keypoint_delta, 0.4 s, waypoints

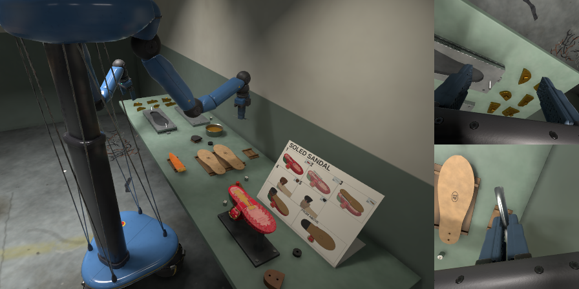R 160 613 1370, 4 100 7, 52 -8 85, 10. L -570 633 1697, 5 95 29, -78 -14 61, 94. Base. Camera 1641, 2 51 86, 100 -4 0

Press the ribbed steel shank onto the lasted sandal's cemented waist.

R500500500505499508496501492 L500500500 B500500494
